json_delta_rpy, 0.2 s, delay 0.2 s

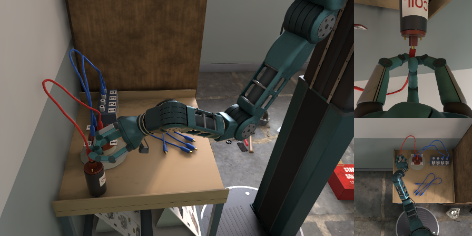R 695 60 159, 93 8 -36, 10 88 46, 10, tips 0 -18 155, 8 5 148, 12 -7 130. Base. Camera 659 632 705, -26 -74 -62, -96 29 5

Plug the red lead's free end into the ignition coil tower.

{"arm": {"grip": 0.05, "thumb": {"thumb_x": 0.0, "thumb_y": 5.9, "thumb_z": -5.0}}}
